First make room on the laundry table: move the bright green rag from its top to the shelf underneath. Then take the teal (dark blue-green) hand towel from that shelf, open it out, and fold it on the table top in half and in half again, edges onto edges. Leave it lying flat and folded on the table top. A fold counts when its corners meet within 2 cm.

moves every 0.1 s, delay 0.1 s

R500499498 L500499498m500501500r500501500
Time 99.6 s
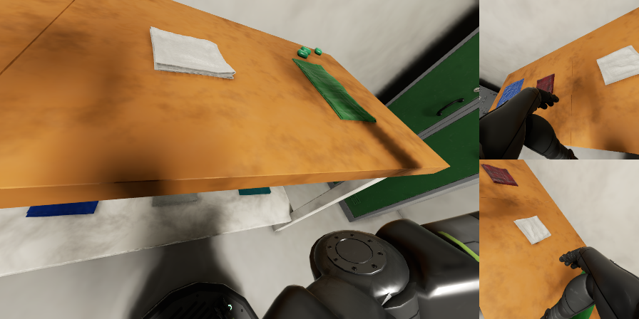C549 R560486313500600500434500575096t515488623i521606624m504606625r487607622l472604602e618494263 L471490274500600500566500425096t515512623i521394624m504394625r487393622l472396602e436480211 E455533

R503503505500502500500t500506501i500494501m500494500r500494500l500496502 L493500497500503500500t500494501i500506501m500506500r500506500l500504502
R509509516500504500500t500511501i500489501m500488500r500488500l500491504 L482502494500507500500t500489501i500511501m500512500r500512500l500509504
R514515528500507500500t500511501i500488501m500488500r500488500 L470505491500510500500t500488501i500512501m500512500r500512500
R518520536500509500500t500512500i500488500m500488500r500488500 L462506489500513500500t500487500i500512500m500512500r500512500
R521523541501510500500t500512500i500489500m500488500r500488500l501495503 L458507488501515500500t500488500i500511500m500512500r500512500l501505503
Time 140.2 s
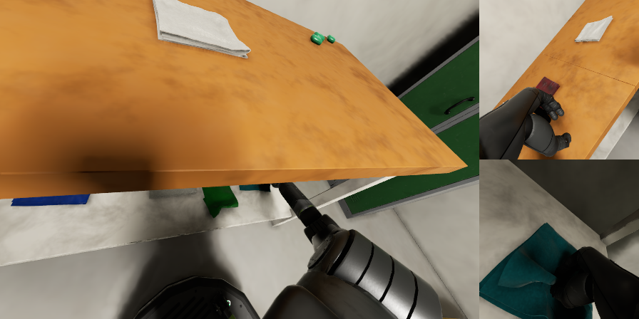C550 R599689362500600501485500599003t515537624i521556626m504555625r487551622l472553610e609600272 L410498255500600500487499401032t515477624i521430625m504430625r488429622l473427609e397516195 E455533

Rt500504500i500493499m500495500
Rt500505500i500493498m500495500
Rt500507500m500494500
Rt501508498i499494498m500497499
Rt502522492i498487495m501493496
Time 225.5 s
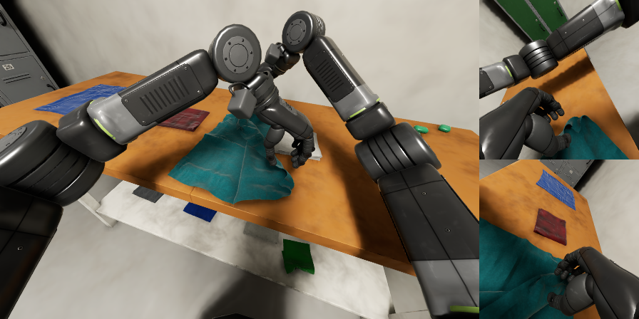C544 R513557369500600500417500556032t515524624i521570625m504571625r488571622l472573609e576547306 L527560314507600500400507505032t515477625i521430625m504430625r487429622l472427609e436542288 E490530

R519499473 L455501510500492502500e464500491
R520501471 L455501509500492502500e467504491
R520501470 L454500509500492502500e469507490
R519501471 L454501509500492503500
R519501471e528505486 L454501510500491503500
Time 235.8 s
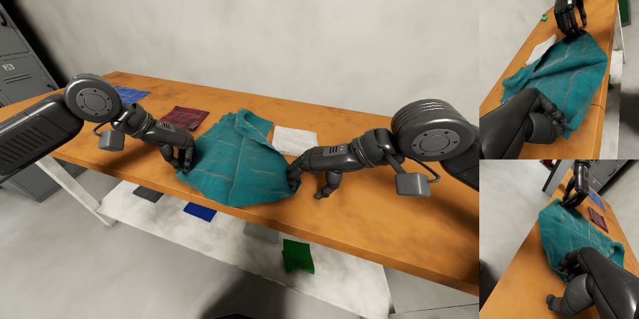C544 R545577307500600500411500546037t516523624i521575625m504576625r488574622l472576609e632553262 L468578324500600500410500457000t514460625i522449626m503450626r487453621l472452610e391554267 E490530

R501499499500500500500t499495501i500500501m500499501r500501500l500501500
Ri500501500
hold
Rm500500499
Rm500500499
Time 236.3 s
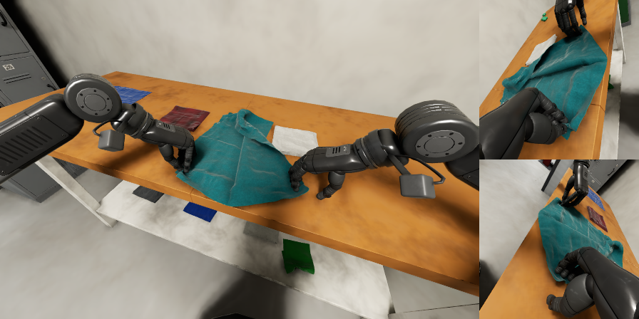C544 R546577307500600500411500546040t515519625i521575625m504574625r488575622l472577609e632553261 L468578324500600500410500457000t514460625i522449626m503450626r487453621l472452610e391554267 E490530

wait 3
R496498501t500505500i500496500m500496500r500495500l500496500
R492498502t500511500i500491500m500491500r500489500l500490500
R490498503t500512500i500489500m500489500r500487500l500488500
R491499503500500500500t500507499r500496500l501493500
R492499503t501508498m500498500r500497499l501496500
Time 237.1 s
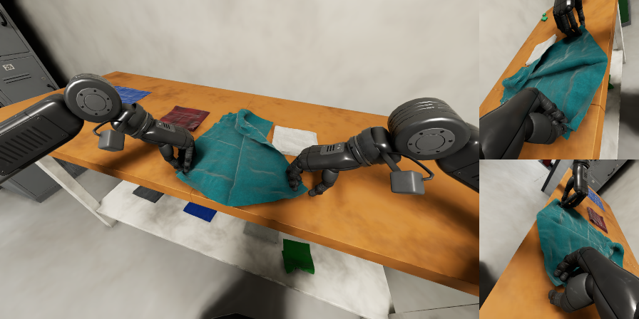C544 R543577308500600500411500546020t515530625i521565625m504565625r488564622l472566609e631553264 L468578324500600500410500457000t514460625i522449626m503450626r487453621l472452610e391554267 E490530

R493499502t500501500m500499500r500498500l500497500
R495499501t500501500i500499500r500495500l500496500
Rt501512496i500492498m500495499r500495500l500496500
R499499499t500499500i500499500m500499500r500499500l500499500
Rt501509497i500496499m500498499l500501500
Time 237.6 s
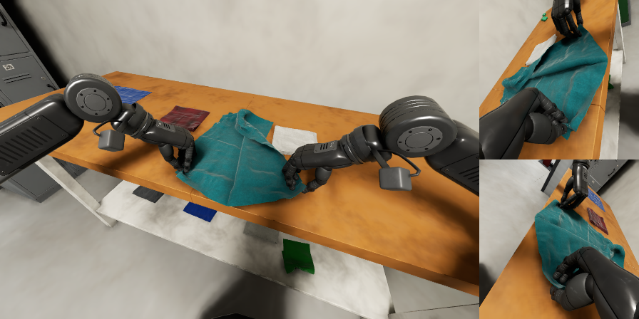C544 R541577310500600500411500546007t516538622i521559624m504561625r488559622l472561609e629554267 L468578324500600500410500457000t514460625i522449626m503450626r487453621l472452610e391554267 E490530

Rt499494503i500502502m500500501
Rt500500501i500500501m500499500r500497500l500497500
Rt500505499i500496499m500497500r500496500
Rt501514495i500492497m500495498r500495500l500495500
Rt501508497i500495498m500496499
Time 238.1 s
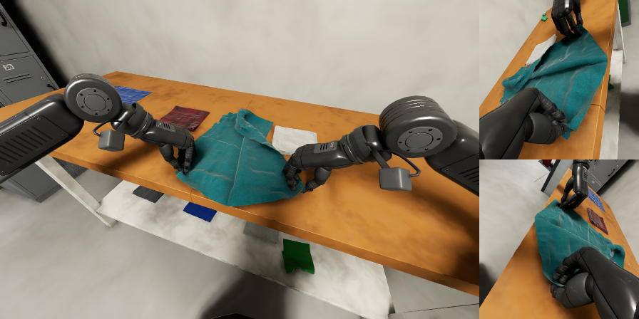C544 R541577309500600500411500546003t516540623i521557625m504559625r488557622l472559610e629554267 L468578324500600500410500457000t514460625i522449626m503450626r487453621l472452610e391554267 E490530

Rt500501500i500499500m500499500r500498500
Rt500498501i499500500m500501501l500499500
Rt500497501r500499500
Rt500497501r500499500l500499500
Rt500497501
Rt500497501i501501501
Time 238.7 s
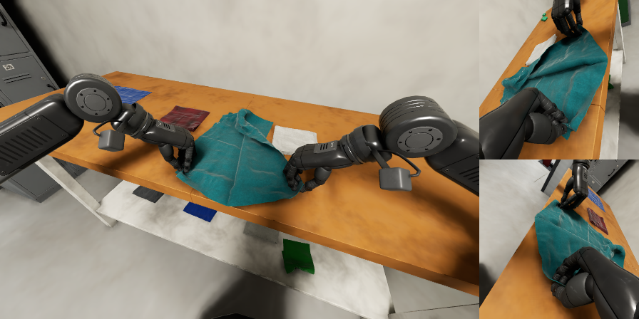C544 R541577309500600500411500546002t515539623i520556624m504558625r488554622l472556610e629554267 L468578324500600500410500457000t514460625i522449626m503450626r487453621l472452610e391554267 E490530

hold
Rt500498501r500499500
Rl500499500
Rt500504499i500498499m500499500
Rt501516494i499492497m500496499
Rt503526489i499487495m500493498
Rt503526487i499486494m500492497
Ri499485494r500499500l501499500
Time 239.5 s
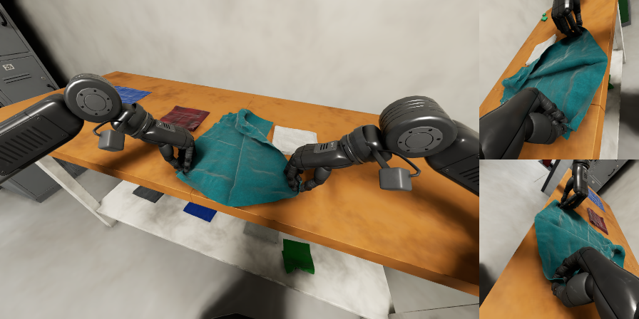C544 R541577309500600500411500546000t515542622i521556624m504555624r488553622l472555609e629554267 L468578324500600500410500457000t514460625i522449626m503450626r487453621l472452610e391554267 E490530

Ri499484493r500498500
Rm501493497l500498500
Rt505522489
hold
Rm500492497
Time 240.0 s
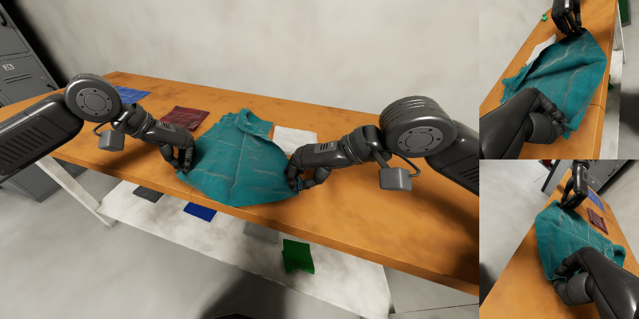C544 R541577309500600500411500546000t514546621i522555625m504555624r488551622l472553610e629554267 L468578324500600500410500457000t514460625i522449626m503450626r487453621l472452610e391554267 E490530

Ri498484493
hold
Rt505522488r500499500
hold
hold
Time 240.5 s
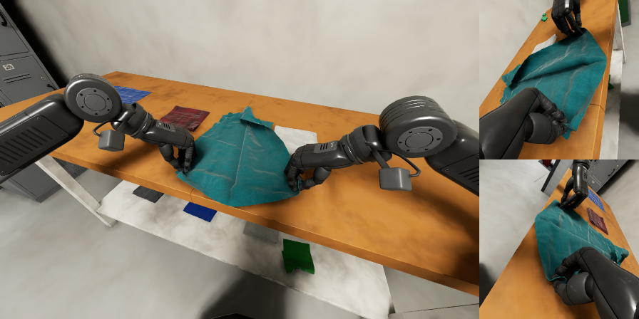C544 R541577309500600500411500546000t514546621i522555625m504555625r488551622l472553610e629554267 L468578324500600500410500457000t514460625i522449626m503450626r487453621l472452610e391554267 E490530

hold
hold
hold
hold
hold
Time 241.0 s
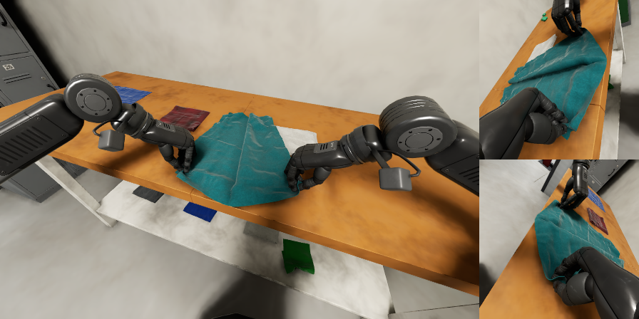C544 R541577309500600500411500546000t514546621i522555625m504555625r488550622l472553610e629554267 L468578324500600500410500457000t514460625i522449626m503450626r487453621l472452610e391554267 E490530

R498485498500501501500 L497488500
R496471496500502501500e496490507 L494473501
R494460494501503502500 L492459502501499500500
R493456493501504502500 L490455502502499501500
R492454494501504502500 L489453502502499500500
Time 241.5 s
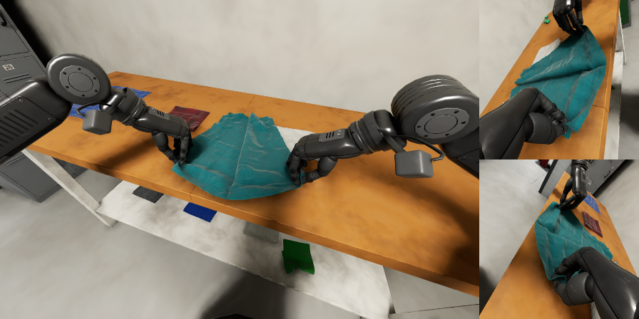C544 R539567308498600501412498548000t514546621i522555625m504555625r488550622l472553610e628550269 L466568325500600500410500456000t514460625i522449626m503450626r487453621l472452610e392550267 E490530

R492453495501503502500 L489452502502499500500
R491453495500503502500 L489452501502498500500e505474501
R491453494500503502500e484477516 L489453500503497500500e504474499
R490452494501503502500 L489453499503496499500e504475497
R490451495501503502500 L489452498504496499500
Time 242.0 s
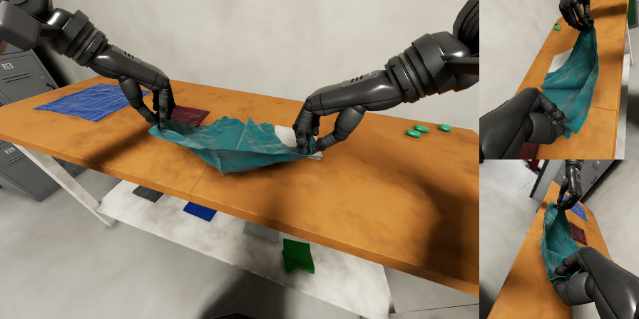C544 R535542305494600502416494554000t514546621i522555625m504555625r488550622l472553610e621541278 L460543326500600504411502454000t514460625i522449626m503450626r487453621l472452610e394536267 E490530

R490453495501503501500 L488452498504496499500
R490453496501503501500 L488454500504496499500
R489452496501503502500 L488454500504496499500
R489453495500503502500 L488454499504496499500
R490453495501503501500 L488453498505496499500
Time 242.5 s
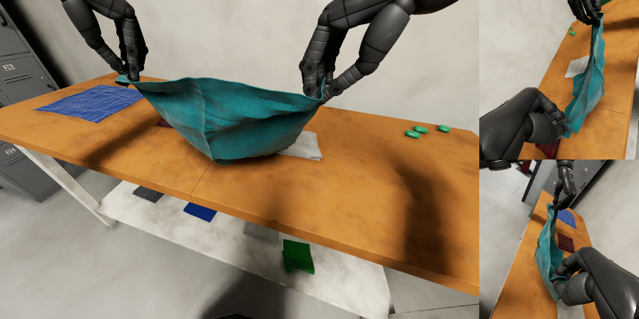C544 R530518304491600504419491558000t514546621i522555625m504555625r488550622l472553610e610526285 L454519327502599511415507447000t514460625i522449626m503450626r487453621l472452610e397525266 E490530

R490453495501503501500 L488453498505496499500e513472495
R490453495501503502500 L489454498504496499500e515471493
R490453496501503502500 L489454499504496499500e519470494
R491454496501503501500 L490455499504496499500e522470493
R491457495501502501500 L490457499504497500500e526470493
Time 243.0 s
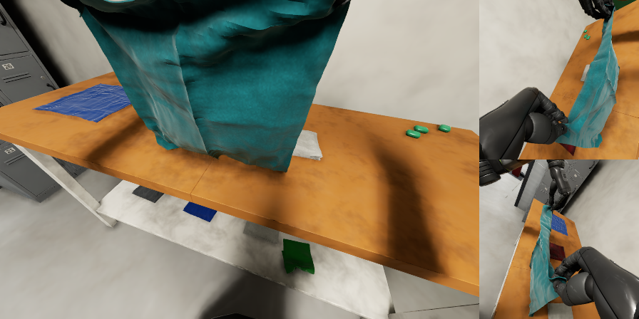C544 R525493302489599505423488562000t514546621i522555625m504555625r488550622l472553610e596509285 L449494327503598518419513442000t514460625i522449626m503450626r487453621l472452610e405509263 E490530

R493466496501502501500 L492466498504497500500e521475493
R495474497 L494474498
R498487498 L496488499
R499495499 L499496500
hold
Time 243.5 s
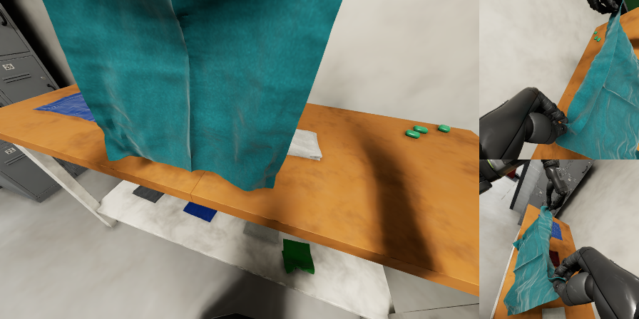C544 R521477301488599506425487565000t514546621i522555625m504555625r488550622l472553610e587498282 L445479327503597523422516440000t514460625i522449626m503450626r487453621l472452610e415498260 E490530

hold
hold
hold
L501498498
R501499498
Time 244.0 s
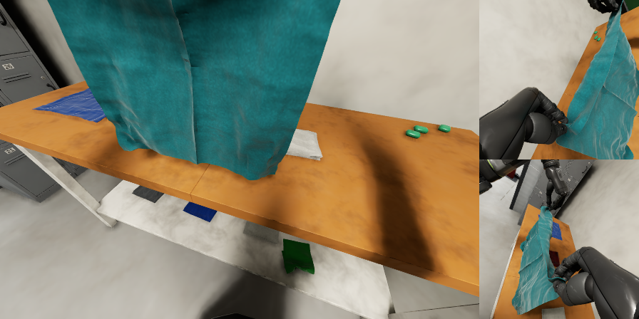C544 R521477301488599506425487565000t514546621i522555625m504555625r488550622l472553610e587498281 L445479327503597523422516440000t514460625i522449626m503450626r487453621l472452610e415498260 E490530

hold
hold
hold
hold
hold
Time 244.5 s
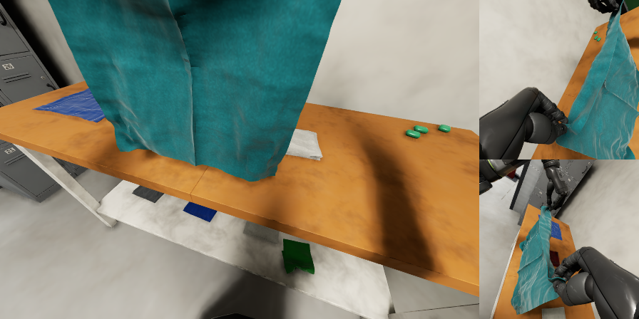C544 R522477301488599506425487565000t514546621i522555625m504555625r488550622l472553610e587498281 L445478327503597523422516440000t514460625i522449626m503450626r487453621l472452610e416497260 E490530

hold
hold
hold
hold
hold
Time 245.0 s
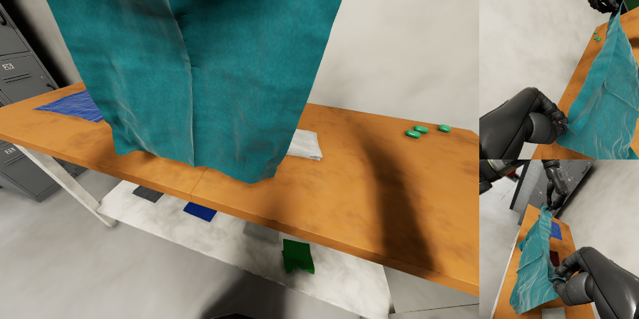C544 R522477301488599506425487565000t514546621i522555625m504555625r488550622l472553610e587498281 L445479327503597523422516440000t514460625i522449626m503450626r487453621l472452610e416497260 E490530

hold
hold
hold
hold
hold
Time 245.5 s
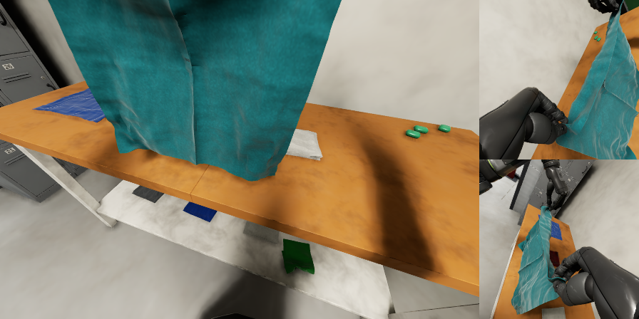C544 R522477301488599506425487565000t514546621i522555625m504555625r488550622l472553610e587498281 L445479327503597523422516440000t514460625i522449626m503450626r487453621l472452610e416497260 E490530

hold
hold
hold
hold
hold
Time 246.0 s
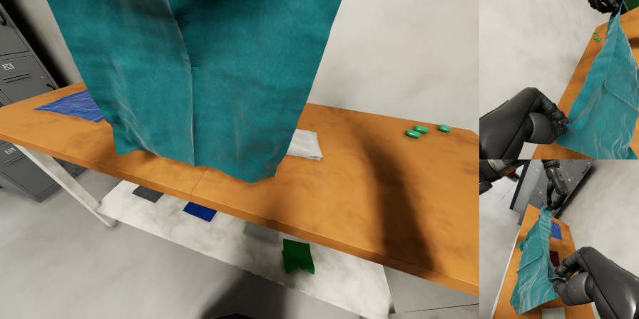C544 R522477301488599506425487565000t514546621i522555625m504555625r488550622l472553610e587498281 L445479327503597523422516440000t514460625i522449626m503450626r487453621l472452610e416497260 E490530

R498508489500501500500 L498507490496499500500
R497519481499502499500e512508501 L496517484492499500500
R499529487499502498500e517514503 L497527490491499500500
R502536500499502498500 L502535503493500500500
R506538514499502498500 L507537517495500500500
